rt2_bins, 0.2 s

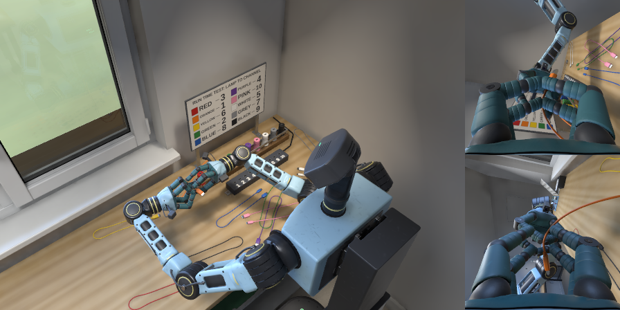R 513 171 255, 2 100 -4, 16 -4 -99, 22, tips 19 -19 131, 19 19 131, -19 19 131, -19 -19 131. L 490 176 256, -23 -97 2, -16 2 -99, 0, tips 19 4 110, 19 -6 111, -19 -5 112, -19 5 112. Base. Camera -286 624 1294, 56 -44 -70, -64 -77 -2

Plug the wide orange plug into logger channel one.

0 126 126 126 128 128 128 204 128 128 128 128 128 128 128 128 128 128 128 128 128 128 128 128 128 128 255 128 128 128 128 128 128 128 128 128 128 128 128 128 128 128
